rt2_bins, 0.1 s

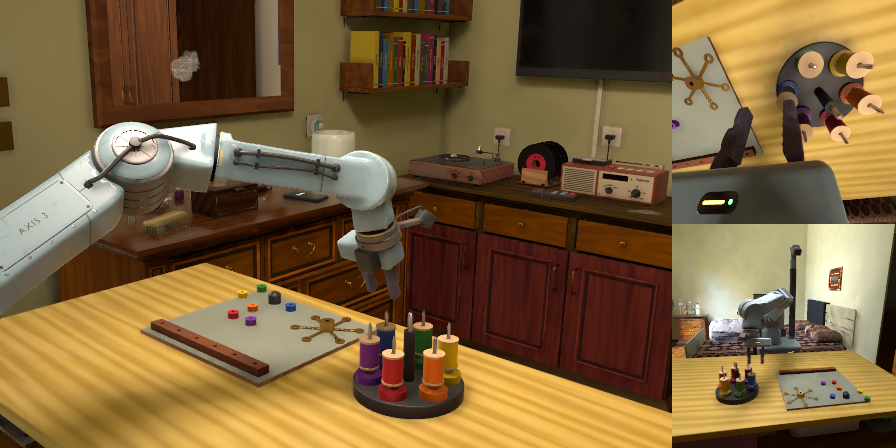R 770 -136 146, 33 -3 -94, -4 -100 2, 37. Base. Camera -86 -806 527, 71 66 -25, 68 -73 1

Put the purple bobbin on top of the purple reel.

0 126 146 122 128 128 136 123 128 128 128
